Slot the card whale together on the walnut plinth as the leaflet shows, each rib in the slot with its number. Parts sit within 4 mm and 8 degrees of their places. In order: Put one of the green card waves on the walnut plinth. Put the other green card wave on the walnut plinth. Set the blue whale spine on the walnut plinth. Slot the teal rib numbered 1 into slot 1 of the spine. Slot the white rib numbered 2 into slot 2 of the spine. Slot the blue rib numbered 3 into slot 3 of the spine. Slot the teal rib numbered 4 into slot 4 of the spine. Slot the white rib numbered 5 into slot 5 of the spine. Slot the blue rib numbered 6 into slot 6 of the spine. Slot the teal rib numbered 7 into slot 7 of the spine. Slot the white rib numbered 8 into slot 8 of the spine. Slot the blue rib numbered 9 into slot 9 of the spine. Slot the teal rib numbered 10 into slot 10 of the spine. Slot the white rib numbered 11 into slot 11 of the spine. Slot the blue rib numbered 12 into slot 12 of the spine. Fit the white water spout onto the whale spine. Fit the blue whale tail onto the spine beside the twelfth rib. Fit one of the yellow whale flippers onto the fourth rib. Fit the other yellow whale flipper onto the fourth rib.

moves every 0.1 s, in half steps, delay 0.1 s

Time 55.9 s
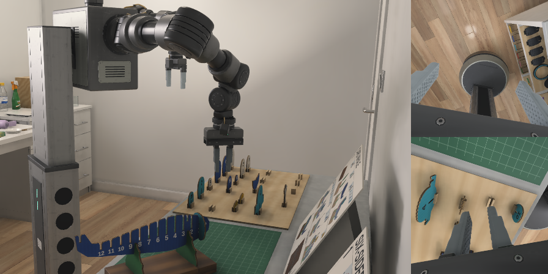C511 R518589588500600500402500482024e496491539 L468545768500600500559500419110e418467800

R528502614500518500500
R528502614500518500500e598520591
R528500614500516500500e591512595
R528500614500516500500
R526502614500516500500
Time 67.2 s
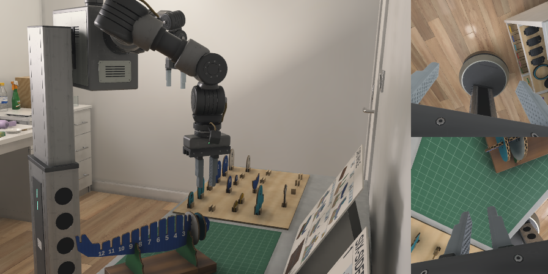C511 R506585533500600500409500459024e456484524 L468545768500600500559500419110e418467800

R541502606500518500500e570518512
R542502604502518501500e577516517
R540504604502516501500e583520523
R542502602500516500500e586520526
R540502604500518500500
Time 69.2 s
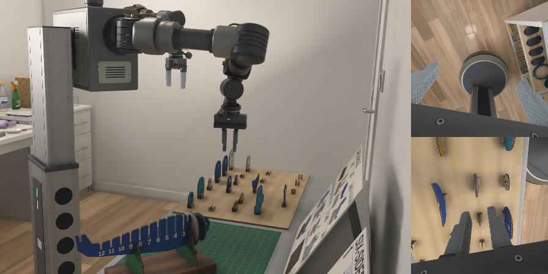C511 R523588647500600500402500520024e536495597 L468545768500600500559500419110e418467800

R472506604500516500500e520492620
R476524585500512500500e509508600
R482544561502508501500
R489550532502504501500
R498544508
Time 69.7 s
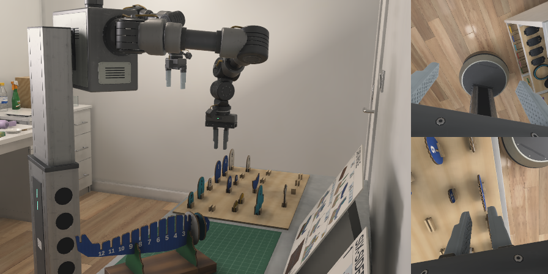C511 R517595669500600500405500531024e538499620 L468545768500600500559500419110e418467800

R501526498
hold
hold
hold
hold
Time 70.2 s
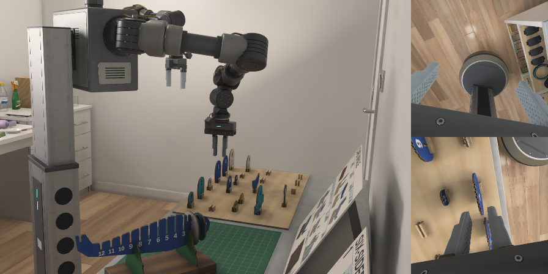C511 R517599669500600500405500531024e538501620 L468545768500600500559500419110e418467800

R500508500
R499520502
R499530502
R501534503500502500500
R500530500
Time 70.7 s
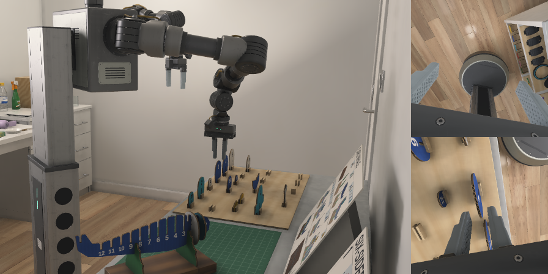C511 R517604670500600500405500531024e538505621 L468545768500600500559500419110e418467800

R500522500e496508507
R498514499
hold
hold
R502498501500500500476
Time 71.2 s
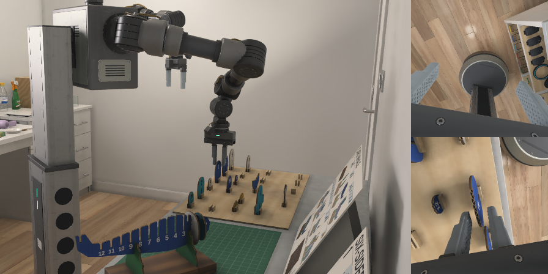C511 R517608670500600500405500532024e537507622 L468545768500600500559500419110e418467800

hold
hold
hold
hold
hold
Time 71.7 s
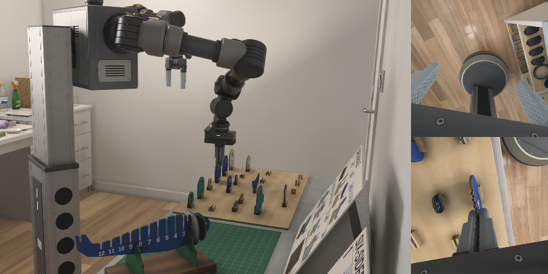C511 R517608670500600500405500532003e537507622 L468545768500600500559500419110e418467800

R500482500
R499460497
R503436484500498500500
R508426463500494500500
R519438430500490500500
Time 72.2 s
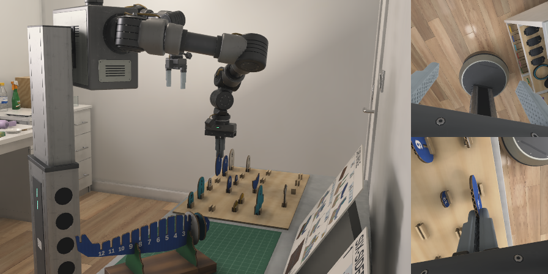C511 R518596666500600500405500530003e538499616 L468545768500600500559500419110e418467800

R524462402500486500500
R526480389500484500500e483476379
R525484386498484499500e475480378
R521484385497484501500e464484379
R515484385497482501500e454488378
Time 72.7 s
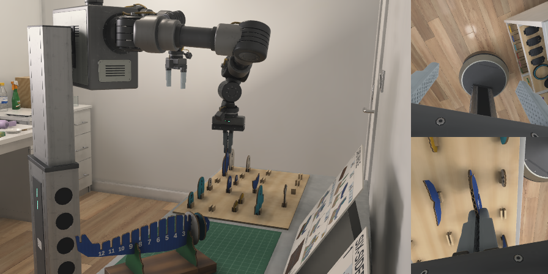C511 R524589638500600500401500516003e533493585 L468545768500600500559500419110e418467800

R510484385500482500500e442488376
R506486384500482500500
R502484385500484500500
R498484384498484499500
R493484386498482499500
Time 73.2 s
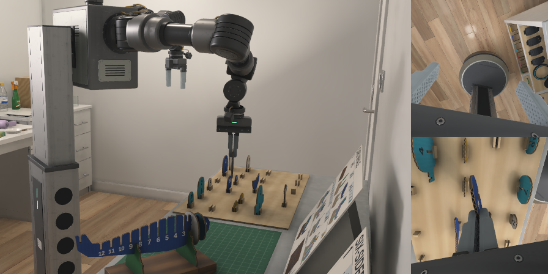C511 R526585608500600500400500501003e514491554 L468545768500600500559500419110e418467800

R487484384498482499500
R482484387500482500500
R477484389500482500500
R474486386500482500500e396492439
R470486387498482499500e400468451 Le500502500
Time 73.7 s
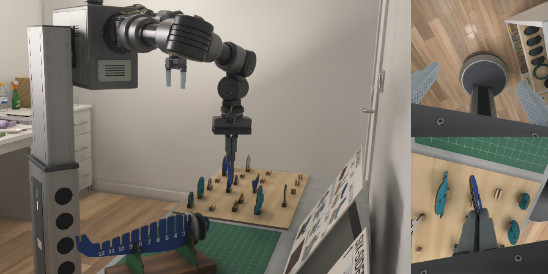C511 R521581578500600501401500484003e486492533 L468545768500600500559500419110e418467800

R467484390498484499500e407446461
R463482393500484500500e413440471
R460482392500482500500e413448478
R456484395498482499500e415464483
R453484394498482499500e416470487
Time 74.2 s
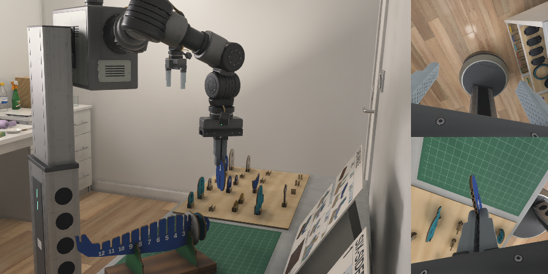C511 R511576549500600500405500469003e462479525 L468545768500600500559500419110e418467800

R453486394500482500500e421476491
R453484394500484500500e428476495
R454484397500484500500e439476499
R453484394498482499500e453480502
R453484394498482499500
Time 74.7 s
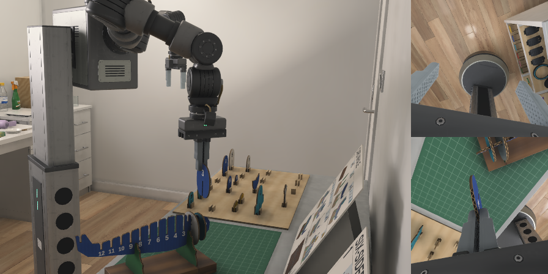C511 R498572521500600500411500454003e445473524 L468545768500600500559500419110e418467800

R454486397500484500500
R458488404500484500500
R471504434498488499500
R486520466
R497518491
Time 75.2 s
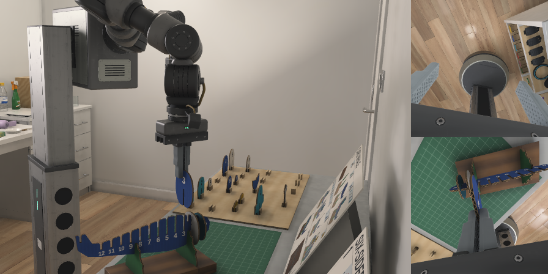C511 R489572500501600500417501444003e441471525 L468545768500600500559500419110e418467800

hold
R499500502
hold
hold
R500500500
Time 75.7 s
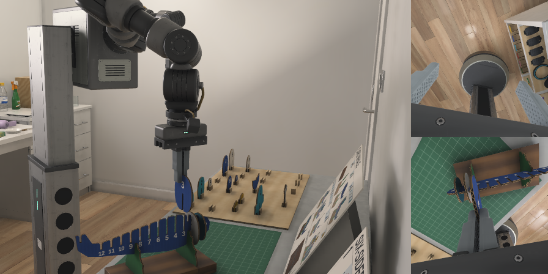C511 R489573500500600500417500444003e442472525 L468545768500600500559500419110e418467800

R502504501
R502510501
R500516500
R500518500
R500526500
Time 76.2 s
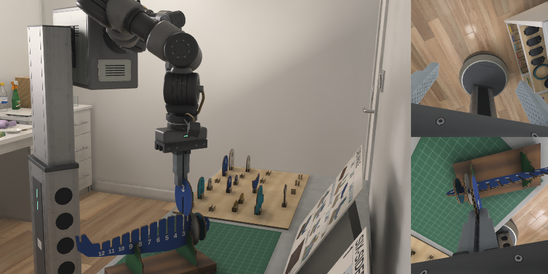C511 R489576500500600500417500444003e442473524 L468545768500600500559500419110e418467800

R500538500
R499546502e506536496
R500548500
R500548500
R500548500
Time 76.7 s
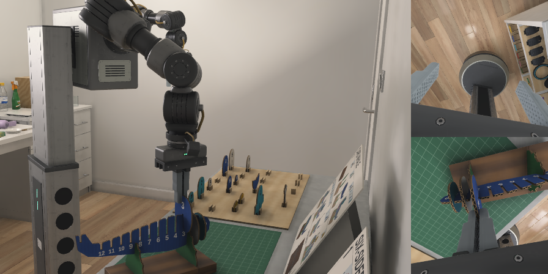C511 R489588500500600500417500444003e444482523 L468545768500600500559500419110e418467800

R500544500
R500532500
R499520502
hold
hold
